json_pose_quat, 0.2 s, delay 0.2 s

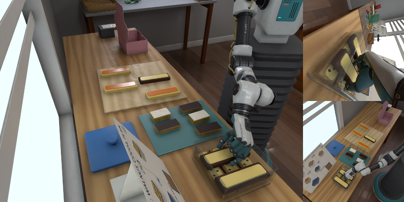R 644 -317 51, 23 -56 -80, 91 42 -4, 39, tips 15 9 124, 15 84 126, 7 43 74, -10 41 65, -22 40 59. Base. Camera 1152 -527 647, -79 -8 -60, -9 100 -1
{"arm": {"position": [0.644, -0.317, 0.051], "rotation": [0.258, 0.504, 0.803, -0.184], "gripper": 0.039, "thumb": [0.015, 0.009, 0.124], "index": [0.015, 0.084, 0.126], "middle": [0.007, 0.043, 0.074], "ring": [-0.010, 0.041, 0.065], "little": [-0.022, 0.040, 0.059]}, "base": [0.000, 0.000, 0.000]}

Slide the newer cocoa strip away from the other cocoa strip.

{"arm": {"position": [0.647, -0.314, 0.057], "rotation": [0.199, 0.469, 0.816, -0.274], "ring": [-0.010, 0.040, 0.066], "little": [-0.021, 0.039, 0.060]}}
